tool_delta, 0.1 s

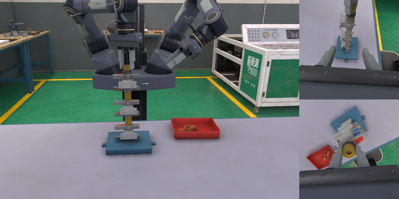R -84 211 983, 1 100 0, -93 0 36, 30. L 77 204 997, -76 64 -6, -8 0 100, 62. Base. Camera 548, 0 33 94, 100 0 0

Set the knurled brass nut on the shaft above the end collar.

R500500502500500538470 L500500500 B500500500
